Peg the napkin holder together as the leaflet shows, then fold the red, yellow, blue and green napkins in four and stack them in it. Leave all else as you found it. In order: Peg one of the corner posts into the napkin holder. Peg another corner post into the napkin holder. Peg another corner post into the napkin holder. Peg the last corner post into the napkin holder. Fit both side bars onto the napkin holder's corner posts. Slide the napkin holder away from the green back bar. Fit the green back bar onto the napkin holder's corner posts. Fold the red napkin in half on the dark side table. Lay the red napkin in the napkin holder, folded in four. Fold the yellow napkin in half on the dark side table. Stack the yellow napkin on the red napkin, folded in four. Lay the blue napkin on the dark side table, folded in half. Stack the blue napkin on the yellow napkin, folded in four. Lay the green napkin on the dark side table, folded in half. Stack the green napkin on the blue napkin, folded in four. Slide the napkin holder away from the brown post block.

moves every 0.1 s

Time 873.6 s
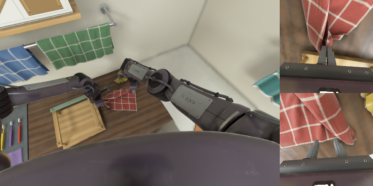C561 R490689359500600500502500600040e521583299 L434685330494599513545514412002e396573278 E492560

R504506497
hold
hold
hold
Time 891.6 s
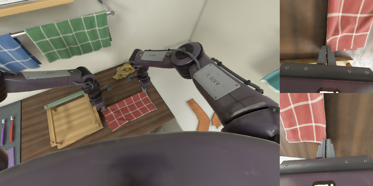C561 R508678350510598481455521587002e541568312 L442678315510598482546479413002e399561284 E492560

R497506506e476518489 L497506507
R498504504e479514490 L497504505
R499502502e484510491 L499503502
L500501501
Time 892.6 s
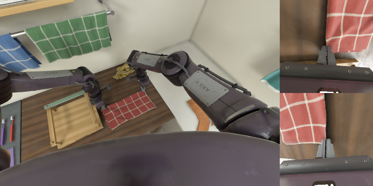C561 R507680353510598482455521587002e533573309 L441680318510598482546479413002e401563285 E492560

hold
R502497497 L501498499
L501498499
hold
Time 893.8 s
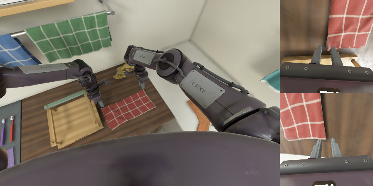C561 R505673357510598482455521587024e530569309 L439673323510598482546479413024e400558285 E492560

R504478494 L502479495
R503489495
L500498499
hold
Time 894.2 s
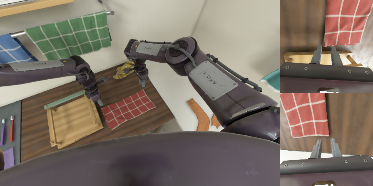C561 R505667356510598482455521587024e535564312 L439667322510598482546480413024e397555284 E492560

hold
hold
hold
R503498496
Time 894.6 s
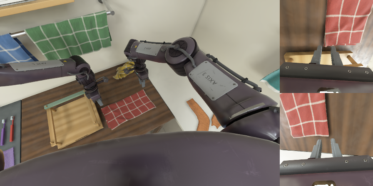C561 R505667356510598482455521587024e534564312 L439667322510598482546479413024e398555284 E492560

R504498496
hold
R502499497
hold
hold
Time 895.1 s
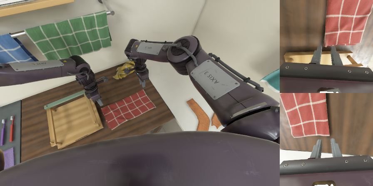C561 R505666356510598482455521587024e536563312 L439667322510598482546479413024e398555284 E492560

R503499495501502501500 L502499499501502500500
R504499491502506501503 L503498501501504500503
R506499486503511500500 L505498503502507500500e508495506
R506499482504514501505 L506498504503510500505
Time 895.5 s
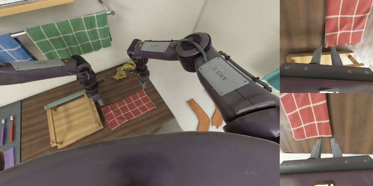C561 R506666353508598483460519590024e545561314 L440667322509598483542480411024e399554285 E492560

R506499481506516501500 L506498504503512500500
R505498481506517501500 L507497505503512500506
R504498480505517502500 L506498505503512500500
R505499481505517501503 L506498504503512500500
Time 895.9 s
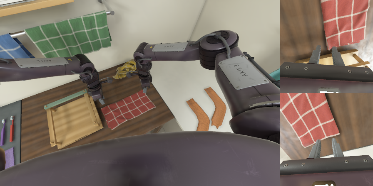C561 R508666345503600491487509599029e561560315 L443666325506599486523485404030e401552287 E492560

R505499481506517501500 L506498504503512500500
R505499480506517501500 L507498505503512500504
R505499480505517501500 L507498505503511500500
R504499481505517501504 L507498504503511500500
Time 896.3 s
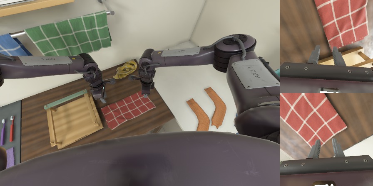C561 R510666336500600499513501599032e571562314 L445665328504599489505489401034e404551289 E492560

R503499483506517501500 L507499504503512500500
R501500483505517501500 L507499504503512500503
R498500483504516501500 L509500503502513500500
R495501482502514501500 L512500503502515499500
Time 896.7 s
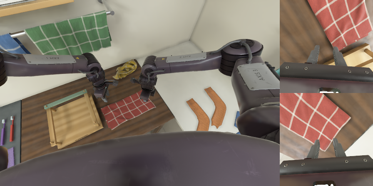C561 R510666329499600507538493592036e576565312 L449665330503600492486493401037e407550291 E492560

R491501482500513501500 L515501504502517499500
R487501483499513501503 L516501503501518499500
R485502483499513501500e487506502 L517502502501518499500
R485502484499513501505 L517503502501518499504
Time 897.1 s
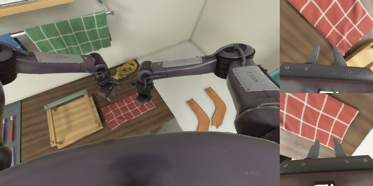C561 R505667322499600507556495583036e573568312 L455666332503600494460495408037e412550294 E492560

R484502484499512502500 L517503502501518499500
R484502484499512502506 L517502502501517499505
R484502484499513501500 L517502501501517499500e514506506
R484502484499513501500 L518503501501518498506
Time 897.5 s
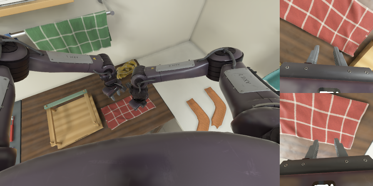C561 R498668316498600506571497570042e567572312 L463668333502600494437497422042e419551296 E492560

R483502484499512501500 L517503502501518498500
R484501484500512501500 L517502502502518499500e514507505
R486504486500512501500 L516504502502516499500e512511504
R488507488499510501503 L513507501501514499500
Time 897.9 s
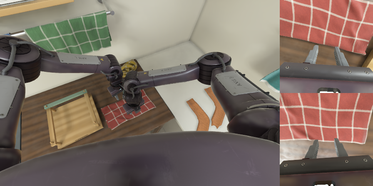C561 R492669310498600505582499558042e562576311 L470669334503600495420500440043e424553298 E492560

R493511491499506501500 L508511500500509500500
R497515496 L504515500500504500500
R499517498 L502517499
R500517499500500500503e496504498 L500517499
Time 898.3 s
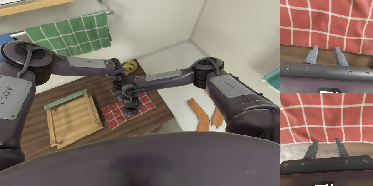C561 R489675307497600504586500551045e559580310 L473676335503600495414500449043e428558299 E492560

R500514499 L500514499e502516497
R500510499 L500509499e500514497
R500505499 L499505498e501509499
R500501499
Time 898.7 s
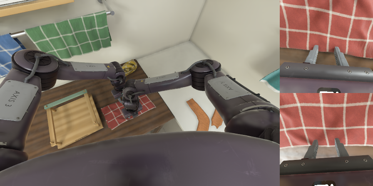C561 R489681307497600504586500551045e558582309 L473681334503600495414500449043e429563298 E492560

hold
L501499500
hold
hold
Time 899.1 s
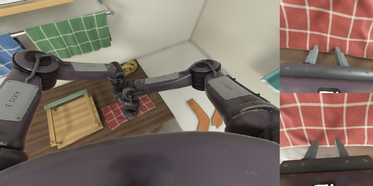C561 R489680307497600504586500551045e558582309 L473681335503600495414500449043e429563298 E492560

hold
hold
hold
R499499500 L499499499
R498500501
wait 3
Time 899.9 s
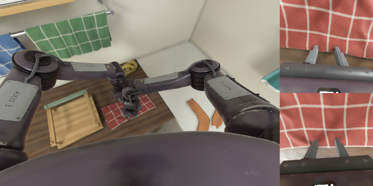C561 R488681308497600504586500551045e558582309 L473681335503600495414500449043e429563298 E492560

R500501499 L501501498
R500502499 L501503497
R501502499
hold
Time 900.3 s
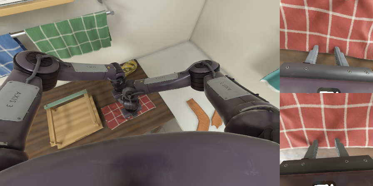C561 R488681308497600504586500551045e558582309 L473682334503600495414500449043e429564298 E492560

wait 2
R500500499 L500500498
R500501499 L500501498
R500501499 L500503499
R500501499 L500503499
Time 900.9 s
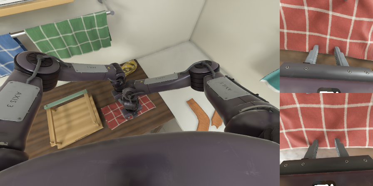C561 R488682308497600504586500551045e558582309 L473683334503600495414500449043e429564298 E492560

R500501499 L500503498
R500501499 L500504498
R500501500500500500495 L500504498500500500496
R500502500 L500503498
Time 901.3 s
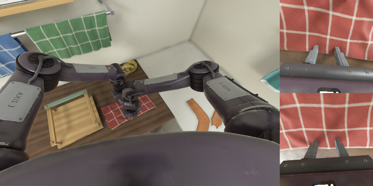C561 R488683308497600504586500551045e557583309 L473683335503600495414500449043e430565298 E492560

R500502500500500500494
hold
hold
hold
R501503499501500500496 L500504498500500499496
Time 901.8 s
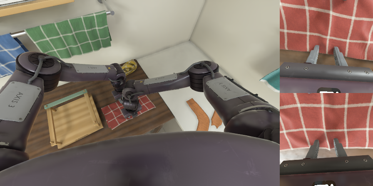C561 R488683308497600504586500551039e557583309 L473683335503600495414500449039e430565299 E492560

hold
L500503498
hold
R501503499500500500496 L500503499500500500496
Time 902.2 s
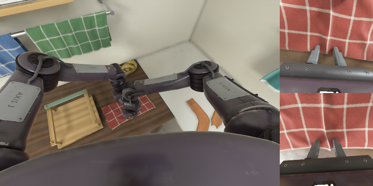C561 R488683308497600505586500551031e557583309 L473683335503600495414500449032e429565298 E492560

hold
hold
hold
R501503500500501500496 L500503498500500499496
hold
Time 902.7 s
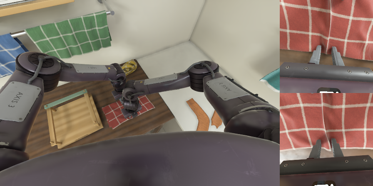C561 R488683308497600505586500551028e557583309 L473683335503600496414500449028e429565299 E492560

hold
hold
R501503499500500500495 L501504499500500500495
hold
